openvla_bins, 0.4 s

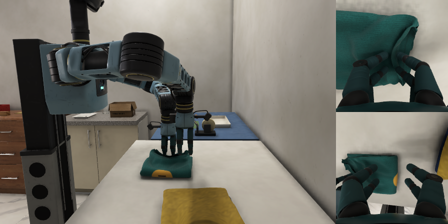R 64 124 881, 4 96 28, -11 28 -95, 59, tips 18 -38 131, 19 38 131, -19 38 131, -19 -38 131. L 6 172 1070, 3 97 23, 11 -23 97, 16, tips 18 16 131, 19 -16 131, -19 -16 131, -19 15 131. Base. Camera 1173, -3 -99 -17

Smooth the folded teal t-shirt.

127 129 128 129 128 129 136 128 128 128 128 128 128 128 128 128 128 128 128 128 132 129 128 128 128 36 128 128 128 128 128 128 128 128 128 128 128 128 128 128 128
